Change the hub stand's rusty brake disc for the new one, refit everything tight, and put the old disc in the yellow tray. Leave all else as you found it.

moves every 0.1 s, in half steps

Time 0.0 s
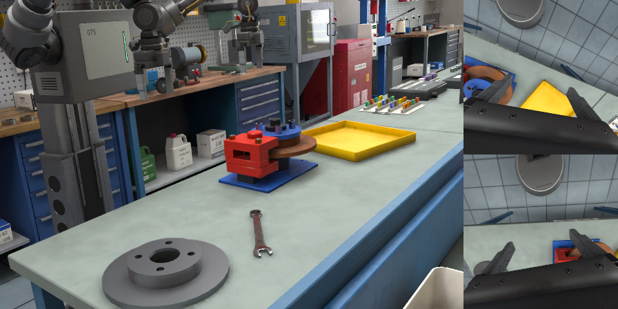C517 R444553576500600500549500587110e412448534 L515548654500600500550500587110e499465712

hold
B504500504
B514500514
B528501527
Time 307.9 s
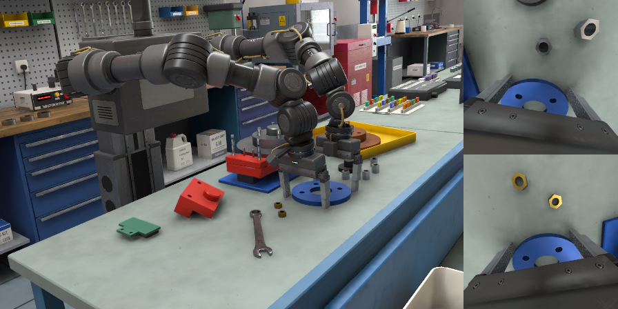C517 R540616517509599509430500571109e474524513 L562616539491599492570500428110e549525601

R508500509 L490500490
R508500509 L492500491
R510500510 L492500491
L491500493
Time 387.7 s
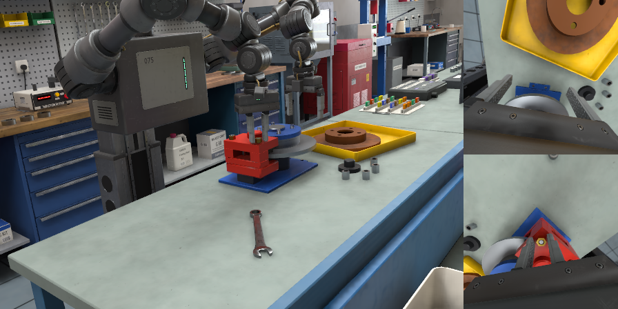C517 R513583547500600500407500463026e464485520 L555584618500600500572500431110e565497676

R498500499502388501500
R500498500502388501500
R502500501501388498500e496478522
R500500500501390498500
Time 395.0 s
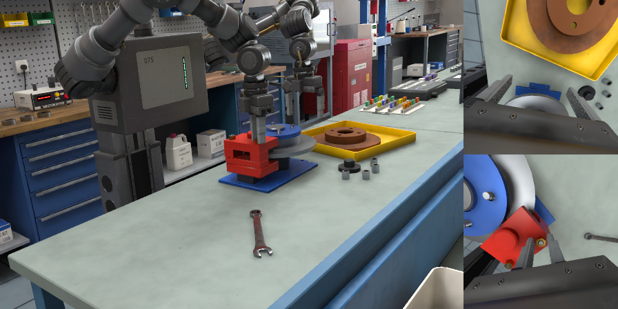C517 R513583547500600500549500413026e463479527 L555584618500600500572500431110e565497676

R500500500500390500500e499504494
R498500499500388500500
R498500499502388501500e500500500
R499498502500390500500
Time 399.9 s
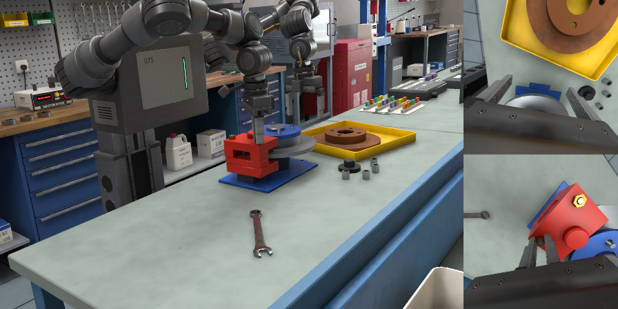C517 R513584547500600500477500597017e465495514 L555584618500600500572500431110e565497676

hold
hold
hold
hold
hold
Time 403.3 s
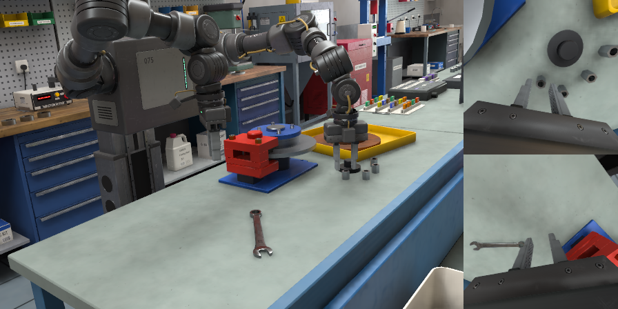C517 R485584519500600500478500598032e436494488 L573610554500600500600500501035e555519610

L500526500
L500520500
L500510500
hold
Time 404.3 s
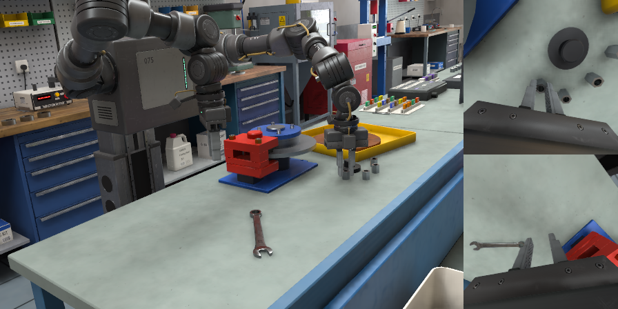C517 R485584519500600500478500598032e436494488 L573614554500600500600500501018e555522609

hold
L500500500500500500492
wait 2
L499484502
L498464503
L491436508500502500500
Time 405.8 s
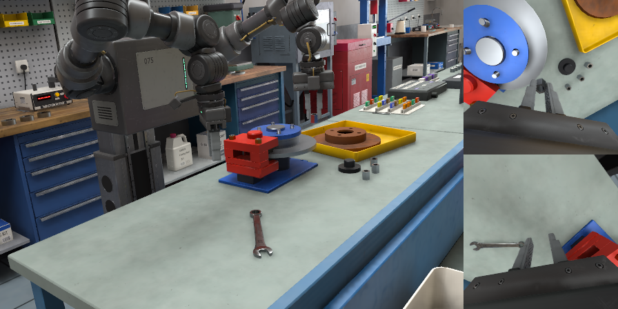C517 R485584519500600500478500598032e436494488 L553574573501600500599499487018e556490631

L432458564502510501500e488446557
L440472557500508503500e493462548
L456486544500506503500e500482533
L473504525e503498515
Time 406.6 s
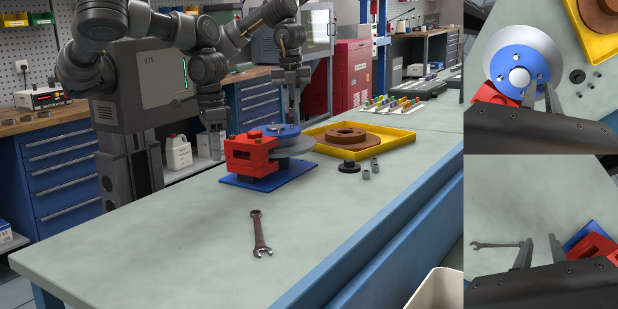C517 R485584519500600500478500598032e436494488 L541573584500600500598500481018e556484641

L499508502
L500506500
hold
hold
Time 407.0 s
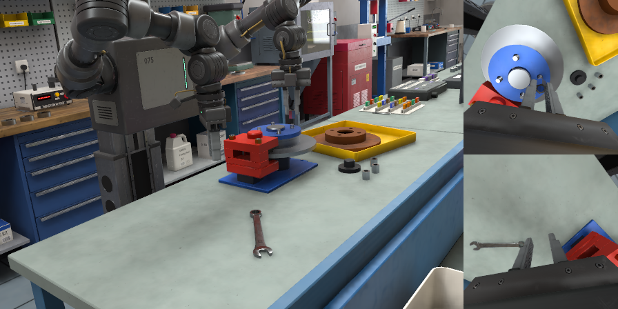C517 R485584519500600500478500598032e436494488 L541574584500600500598500481018e556485641

hold
hold
L500510500
L498518499
L498522499
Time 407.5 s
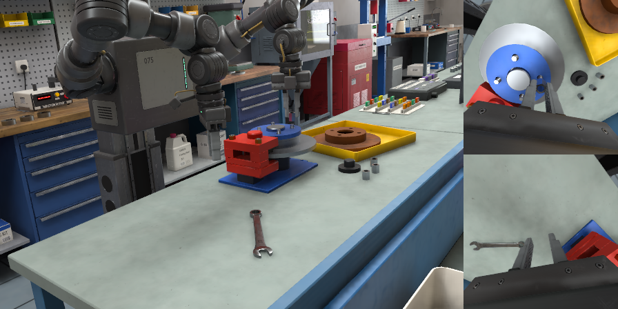C517 R485584520500600500478500598032e436494488 L541577584500600500598500481018e557486640

L498520499
L499518502
L499514502
L500508500
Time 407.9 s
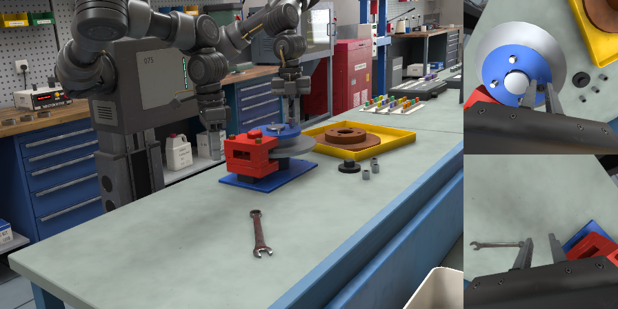C517 R485584520500600500478500598032e436494488 L540580584500600500598500481018e558488639

hold
L500500500
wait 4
L500502500
hold
hold
L500502500500518500500
L500502500500542500500
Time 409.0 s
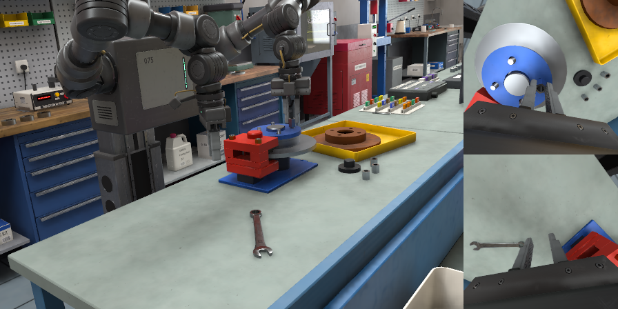C517 R485584520500600500478500598032e436494488 L540581584500600500596500472018e558489639

L500502500500572500500e494490498
L500502500500596500500
L498502499500608500500
L498502499500612500500e493490499
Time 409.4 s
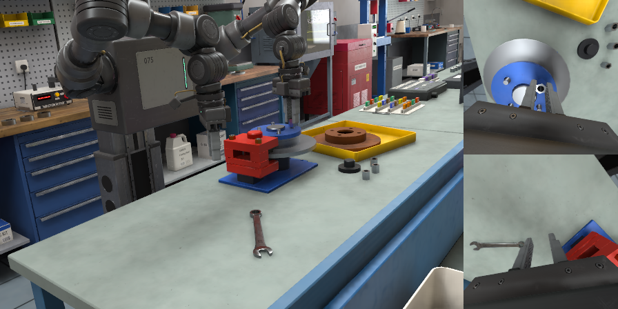C517 R485584520500600500478500598032e436494488 L540581584500600500555500417018e557487638

L498502499499612502500
L498502499500612500500
L498502499500612500500e494488498
L498502499499612502500
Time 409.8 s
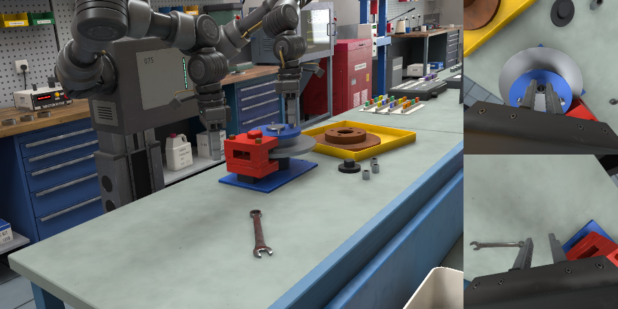C517 R485584520500600500478500598032e436494488 L540581584500600500475500403018e556485638

L498502499499610502500
L498502499500610500500e493490499
L497502500499612502500
L497502500499610502500
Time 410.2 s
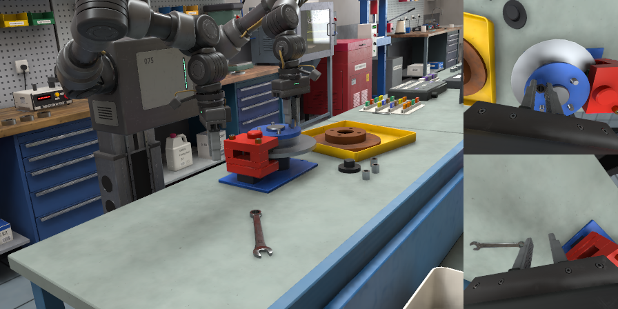C517 R485584520500600500478500598032e436494488 L540581584500600500412500453018e554483638

L497502500500612500500e492490497
L497502500500610500500
L497502500500610500500
L499502502500610500500
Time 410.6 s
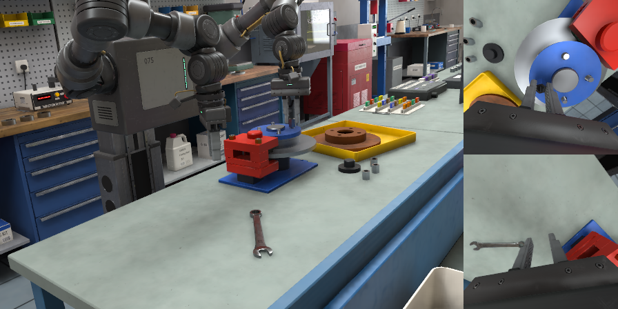C517 R485584519500600500478500598032e436494488 L540581584500600500406500534018e553481637

L499502502500610500500e506508502
L499502502500610500500
L499502502500612500500
L499502502500610500500e494492498
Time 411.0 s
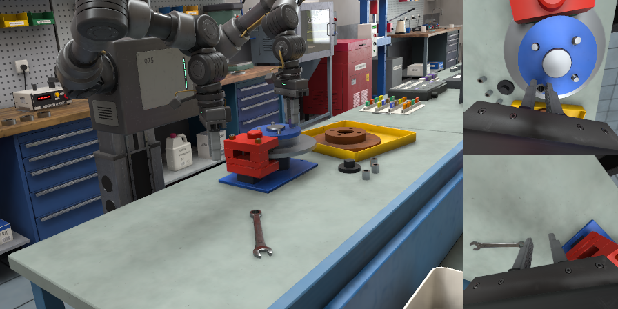C517 R485584519500600500478500598032e436494488 L540581584500600500461500592018e553481638

L500502503500608500500
L500502503500604500500
L500502503500582500500e492492497
L500502503500556500510
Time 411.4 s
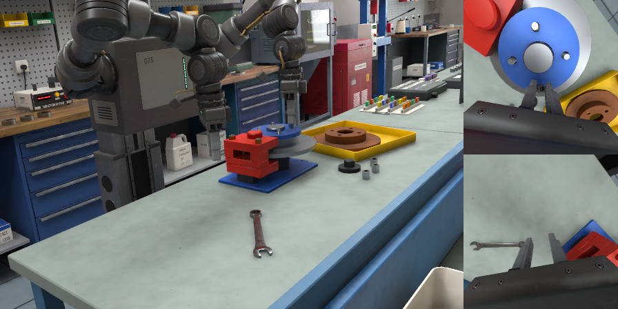C517 R485584519500600500478500598032e436494488 L540581584500600500528500596018e552479637

L500502503500530500500
hold
hold
L500500500500492500500
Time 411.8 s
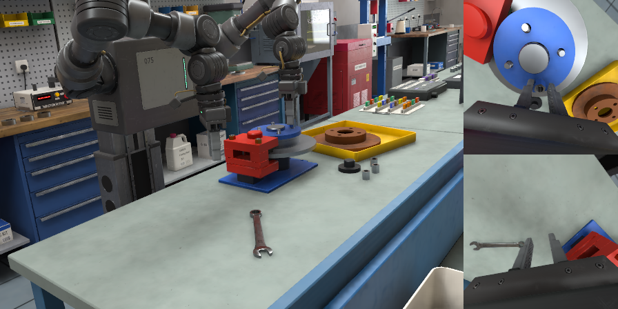C517 R485584520500600500478500598032e436494488 L540581584500600500535500594028e551479637

L500500497500464500500
L500500497500430500500
L500498500500406500500
L500498500500394500500e506506502
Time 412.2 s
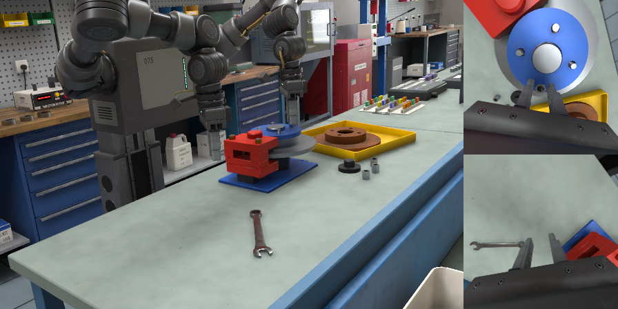C517 R485584519500600500478500598032e436494488 L540581584500600500481500598028e553481638

L500500500500388500500
L499502502500390500500
L499500502500390500500e506508502
L500500500500388500500
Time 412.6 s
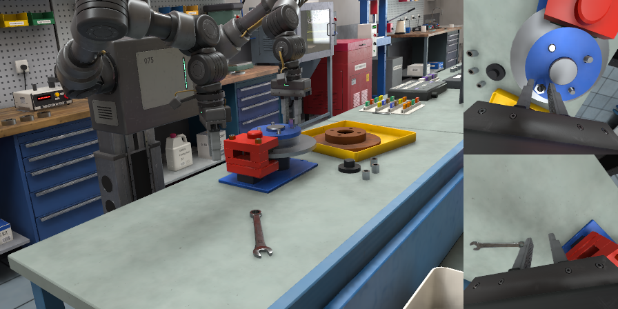C517 R485584519500600500478500598032e436494488 L540581584500600500414500552028e554482638

L500500500500390500500
L500500500500388500500e506508502
L500500500500388500500
L500498500500390500500
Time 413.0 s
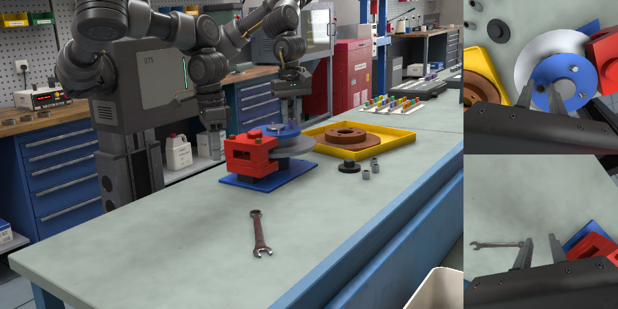C517 R485584520500600500478500598032e436494488 L540581584500600500404500472028e556485638

L498500499500388500500e504508501
L500500500500388500500
L500500500500390500500
L500500500500388500500e506508499
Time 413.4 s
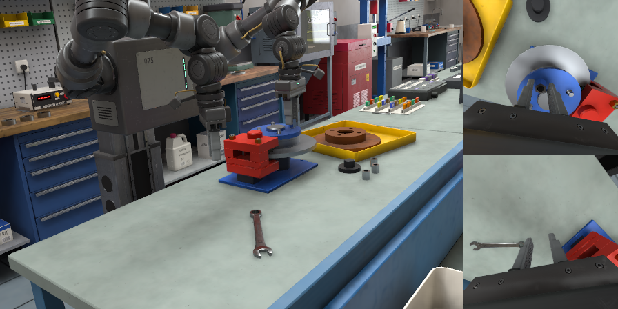C517 R485584519500600500478500598032e436494488 L540581584500600500457500410028e557487639

L500500500500388500500
L500500500500390500500
L500500500502388501500e504508501
L500500500502388501500
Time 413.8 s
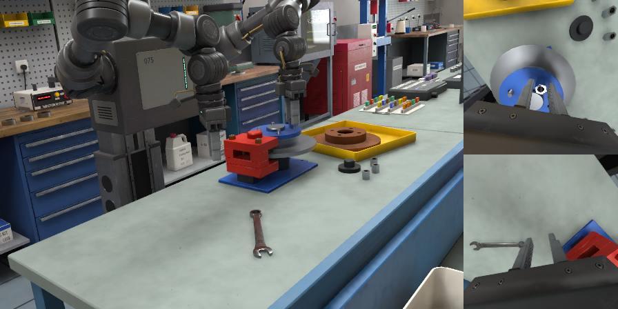C517 R485584520500600500478500598032e436494488 L540581584500600500538500407028e558489639

L498500499500388500500
L499500502500390500500e504508501
L499500502500388500500
L500500500500390500500
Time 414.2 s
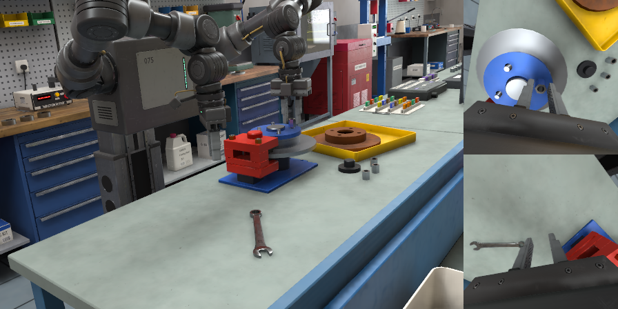C517 R485584520500600500478500598032e436494488 L540581584500600500594500466028e559491639

L500500500500398500500e503506500
L500500500500414500500
L498498499500450500500
hold
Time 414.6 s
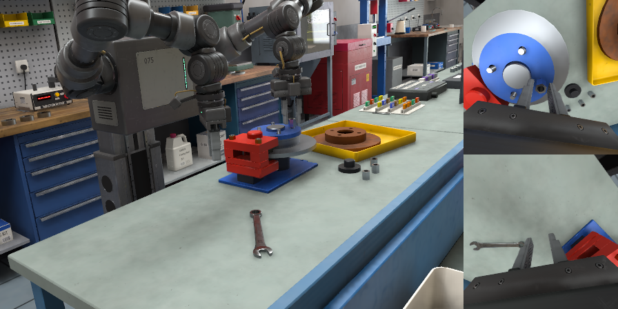C517 R485584519500600500478500598032e436494488 L540581584500600500599500516028e560492639

L499500502500498500500
L499502502500500500482
L500500500
hold
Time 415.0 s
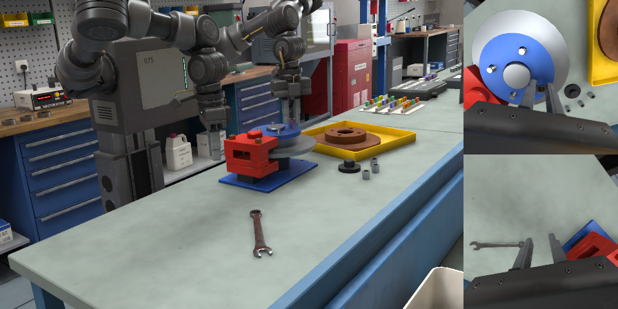C517 R485584520500600500478500598032e436494488 L540581584500600500599500516019e560492639

hold
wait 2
L500500500500500500492
L500500500500506500500
L500500500500536500500
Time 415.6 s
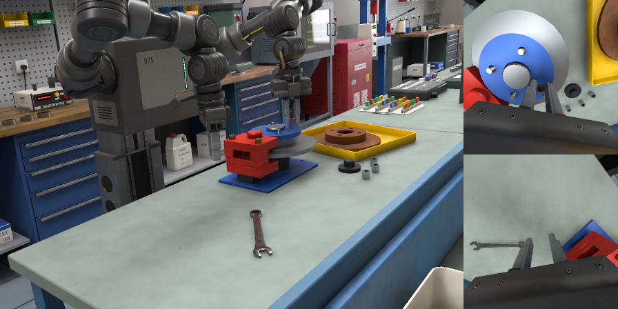C517 R485584520500600500478500598032e436494488 L540581584500600500599500511018e560492639

L500500500500570500500
L500500500500594500500e496490499
L500500500500606500500
L500500500500610500500
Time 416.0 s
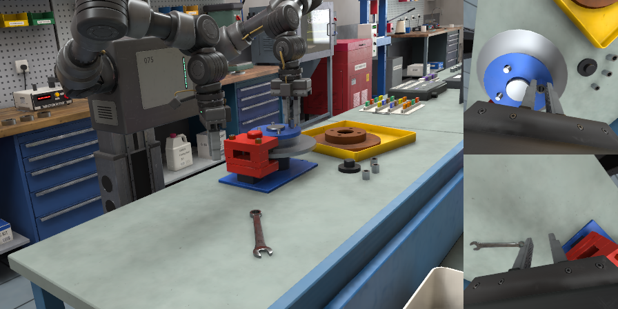C517 R485584520500600500478500598032e436494488 L540581584500600500582500443018e559491639

L500500500500612500500e493488499
L500500500500612500500
L500500500500612500500
L500500500500612500500e493490499
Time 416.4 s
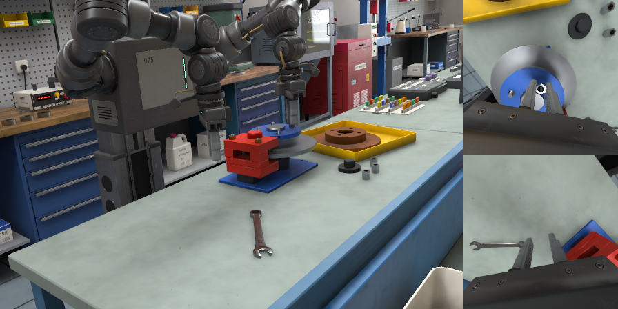C517 R485584519500600500478500598032e436494488 L540581584500600500513500401018e558489639

L500500500500612500500
L500500500500610500500
L500500500500610500500e494488498
L500500500500610500500
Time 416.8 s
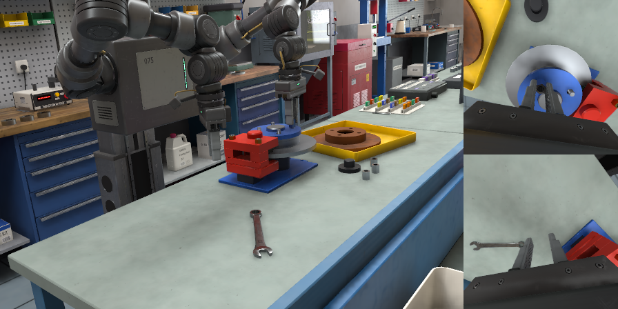C517 R485584520500600500478500598032e436494488 L540581584500600500436500423018e557487638

L500500500500612500500
L500500500500612500500e493490499
L500500500500614500500
L500500500500610500500
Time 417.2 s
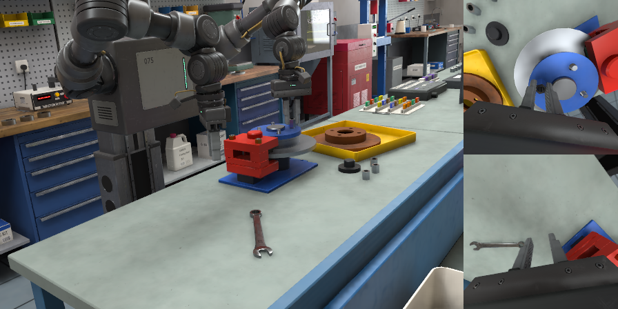C517 R485584520500600500478500598032e436494488 L540581584500600500400500496018e555485638

L500500500499610502500e493488499
L500500500499612502500
L500500500500610500500
L500500500500610500500
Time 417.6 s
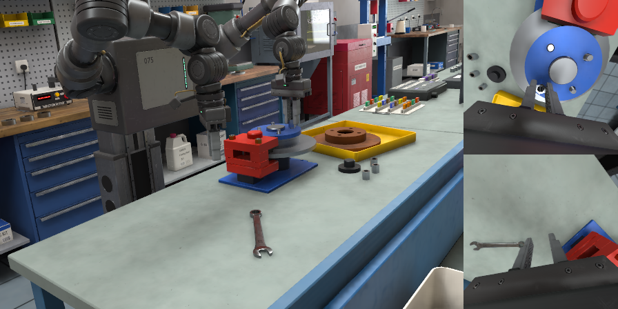C517 R485584519500600500478500598032e436494488 L540581584500600500430500571018e554482637

L500500500499610502500e492488501
L500500500500612500500
L500500500500612500500
L500500500500600500500
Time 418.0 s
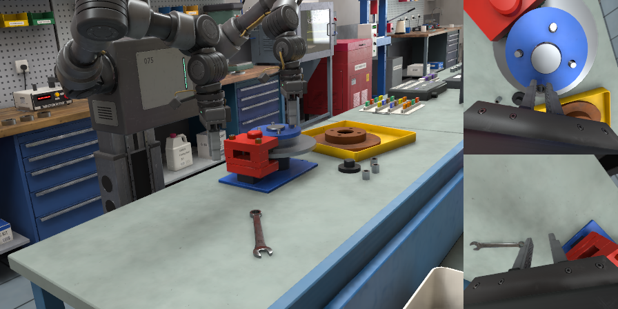C517 R485584520500600500478500598032e436494488 L540582584500600500504500600018e552480637

L500500500500586500510
L500500500500552500500
hold
L500500500500502500500
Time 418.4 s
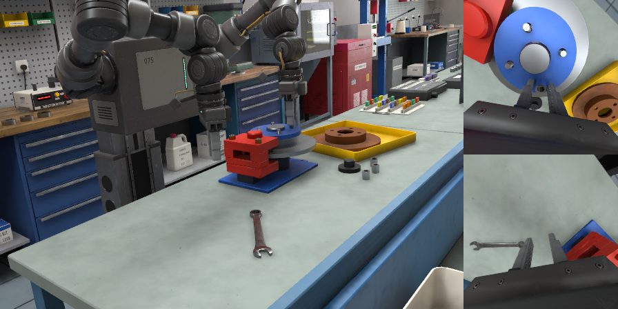C517 R485584519500600500478500598032e436494488 L540582584500600500535500594028e552480637

L500498500500494500500
L500500500500464500500e499498502
L500500500500430500500
L499500502500406500500
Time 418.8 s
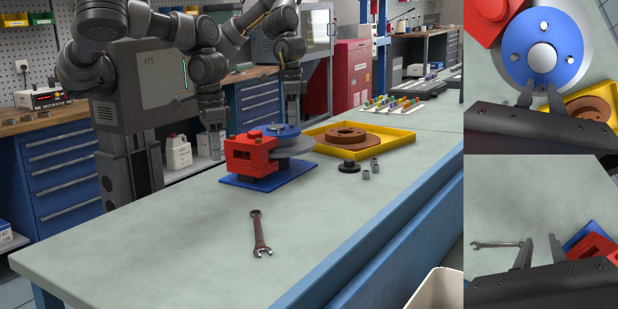C517 R485584519500600500478500598032e436494488 L540581584500600500501500600028e552480637

L500500500500394500500
L500500500500388500500e506506502
L500500500500390500500
L499498502500388500500
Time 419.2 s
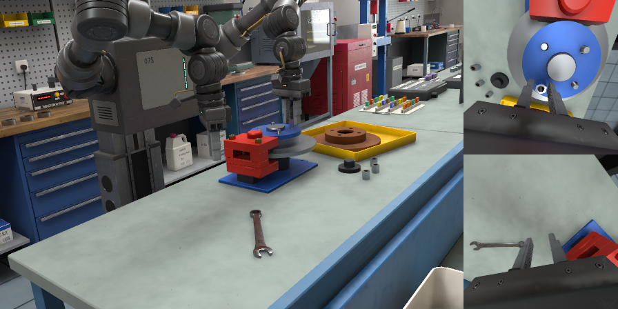C517 R485584519500600500478500598032e436494488 L540582584500600500427500569028e554482638

L497500500500388500500
L500500500500388500500e504506501
L500500500500390500500
L500500500500388500500
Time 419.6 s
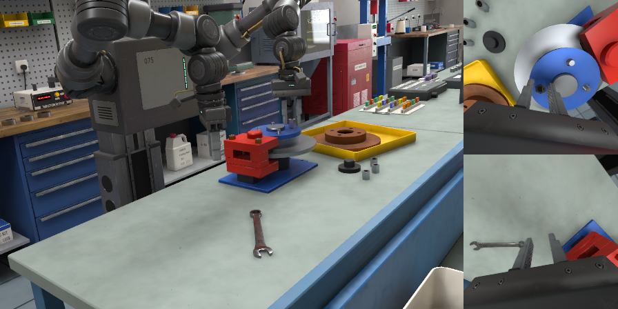C517 R485584519500600500478500598032e436494488 L540581584500600500400500491028e555484638

L500500500500388500500
L500500500500390500500e503506500
L500500500500388500500
L500500500500390500500
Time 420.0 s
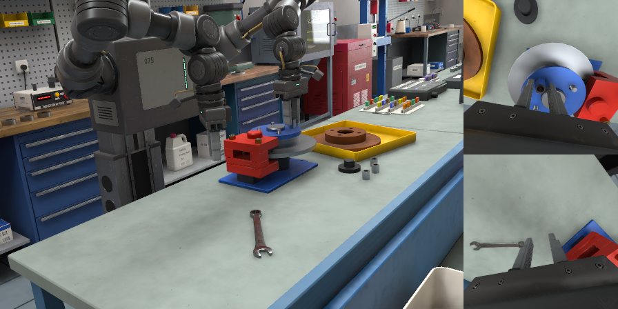C517 R485584520500600500478500598032e436494488 L540581584500600500439500420028e557486639

L500500500500388500500
L500500500502388501500e504506498
L500500500502390501500
L499500502500390500500
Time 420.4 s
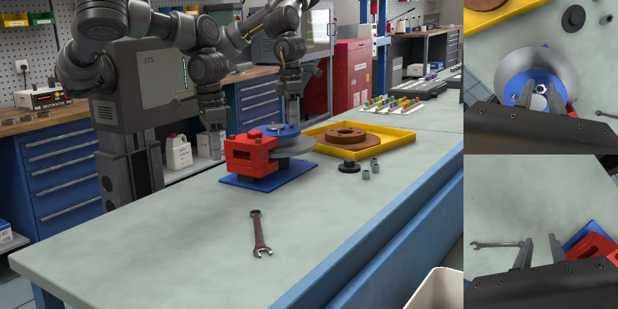C517 R485584519500600500478500598032e436494488 L540582584500600500518500402028e558488639

L499500502500388500500e504508501
L500500500500388500500
L500500500500388500500
L500500500502390501500e503508500
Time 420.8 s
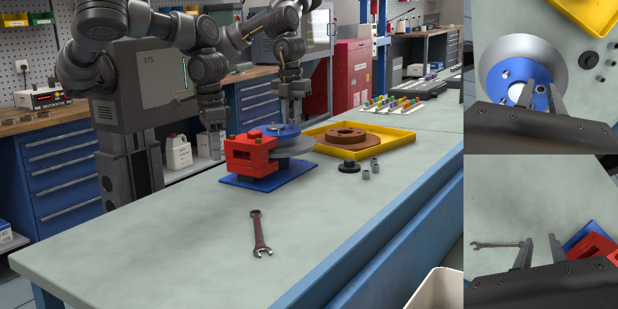C517 R485584520500600500478500598032e436494488 L540582584500600500585500448028e559491639

L498500499502392501500
L498498499500400500500
L499498502500414500500
L499500502500448500500
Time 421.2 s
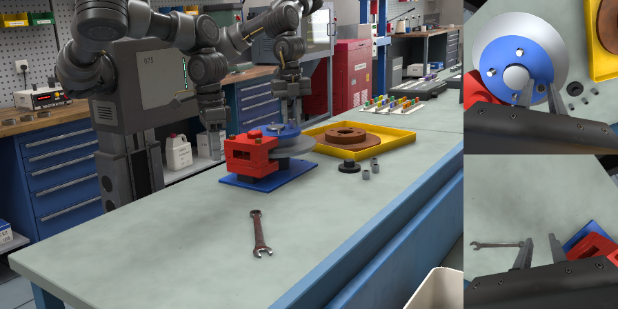C517 R485584519500600500478500598032e436494488 L540581584500600500599500513028e560493639

hold
hold
L500500500500500500482
hold
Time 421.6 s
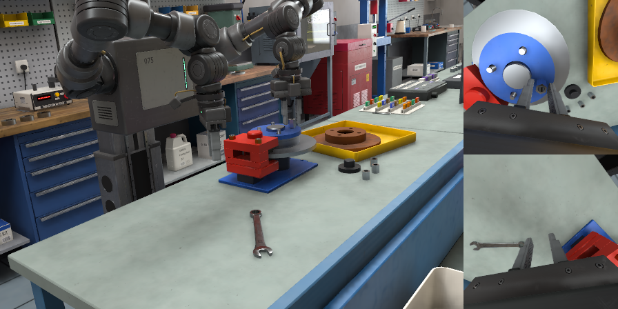C517 R485584519500600500478500598032e436494488 L540582584500600500599500517022e560493639

hold
hold
hold
L500500500500500500492
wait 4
L500500500500536500500e496490499
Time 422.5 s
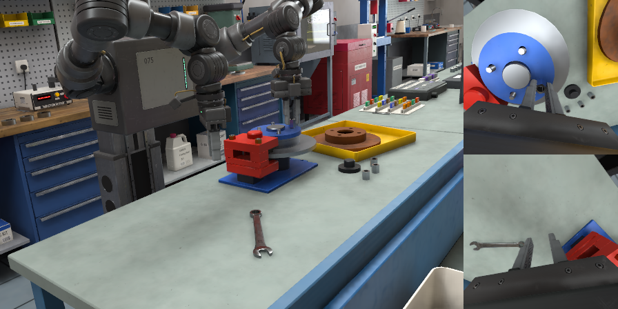C517 R485584520500600500478500598032e436494488 L540582584500600500599500517018e560493639

L500500500500574500500
L500500500500596500500
L500500500500606500500
L500500500500610500500e493488499
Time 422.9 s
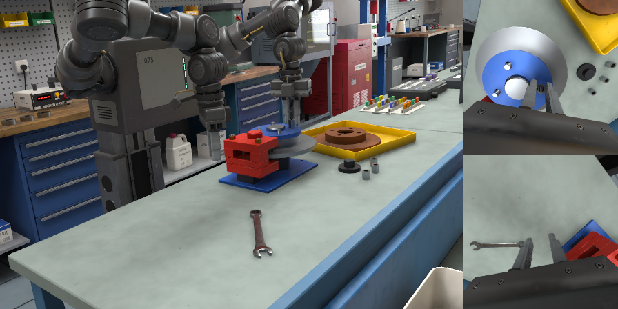C517 R485584520500600500478500598032e436494488 L540582584500600500588500452018e560491639

L500500500500610500500
L500500500500612500500
L500500500500610500500e492488497
L500500500500610500500
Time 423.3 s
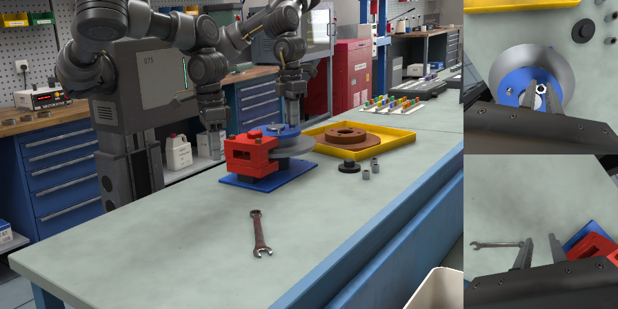C517 R485584520500600500478500598032e436494488 L540582584500600500524500403018e558489638

L500500500500612500500
L500500500500614500500e494490501
L500500500500610500500
L500500500500610500500
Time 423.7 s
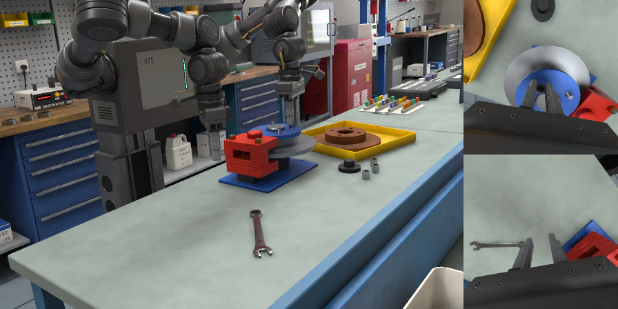C517 R485584520500600500478500598032e436494488 L540582584500600500445500417018e557487638

L500500500499612502500e494488501
L500500500499610502500
L500500500500612500500
L500500500500614500500
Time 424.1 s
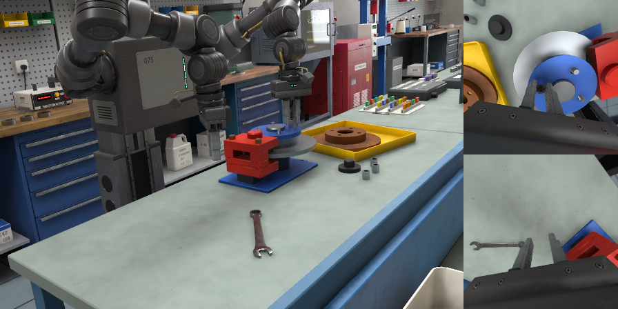C517 R485584519500600500478500598032e436494488 L540582584500600500401500486018e556485638

L500500500499612502500e492488501
L500500500500610500500
L500500500500610500500
L500500500499610502500
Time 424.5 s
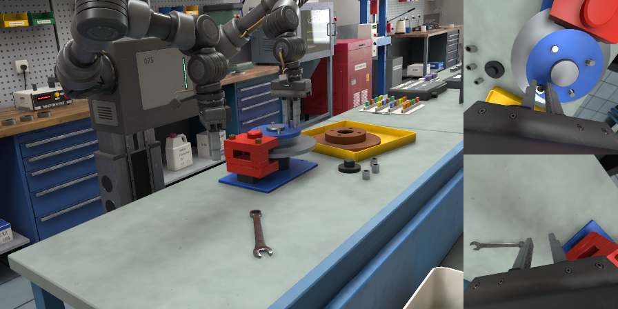C517 R485584520500600500478500598032e436494488 L540582584500600500423500564018e554483637

L500500500499612502500e493488499
L500500500500612500500
L500500500500610500500
L500500500500600500500
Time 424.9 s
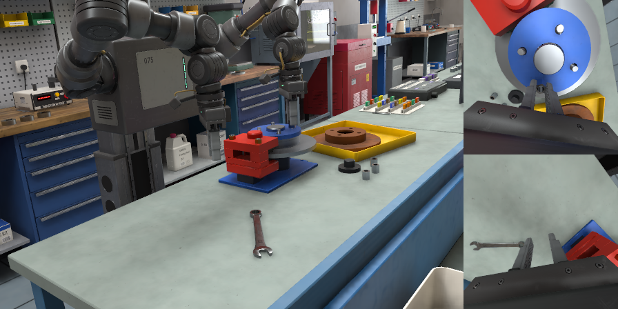C517 R485584519500600500478500598032e436494488 L540582584500600500495500600018e553481637

L500500500500586500510
L500500500500552500500e493492499
L500500500500518500500
hold
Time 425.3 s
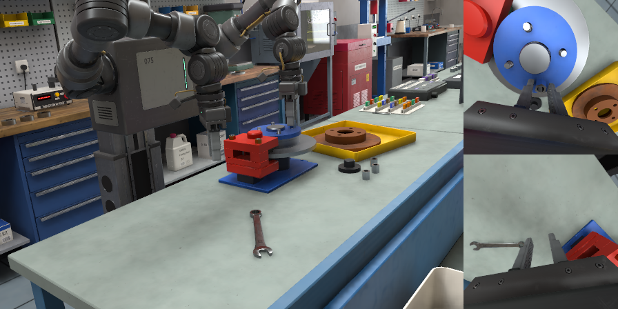C517 R485584520500600500478500598032e436494488 L540582584500600500535500594028e551479637

L500498500500494500500
L500498500500464500500
L500500500500430500500
L500500500500406500500
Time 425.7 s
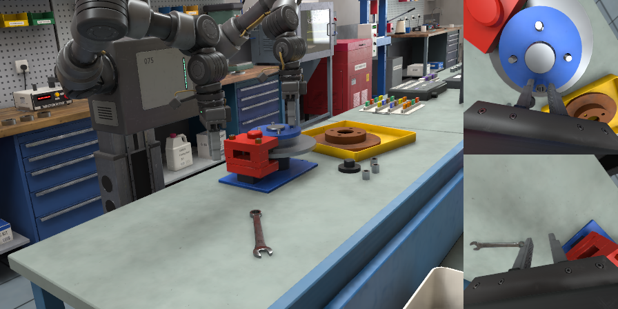C517 R485584520500600500478500598032e436494488 L540582584500600500509500600028e552480637

L500500500500394500500e508506503
L497500500500390500500
L499500502500388500500
L500500500500388500500e508510503
